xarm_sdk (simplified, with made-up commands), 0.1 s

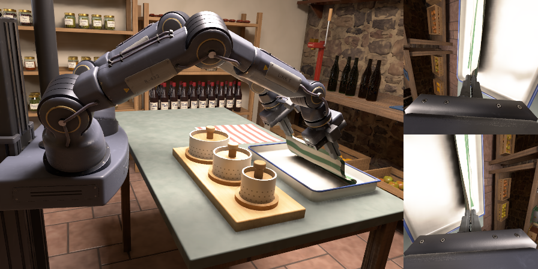R 768 -171 105, 59 13 -80, 78 16 60, 2. L 723 40 105, 58 13 -80, -78 -18 -60, 2. Base. Camera 224 -939 417, 18 93 -31, 98 -18 5
right.set_servo_cartesian([767.9, -171.3, 104.6, 143.2, -0.1, 101.9])
right.set_gripper_position(16)
left.set_servo_cartesian([723.2, 40.3, 105.3, -143.3, -0.2, -77.5])
left.set_gripper_position(17)
base.move(0.0, 0.0, 0.0)

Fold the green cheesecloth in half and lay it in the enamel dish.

right.set_servo_cartesian([744.1, -176.8, 82.2, 146.6, -0.1, 101.8])
right.set_gripper_position(33)
left.set_servo_cartesian([699.2, 35.0, 83.6, -146.8, -0.2, -77.5])
left.set_gripper_position(32)
base.move(0.0, 0.1, 0.0)
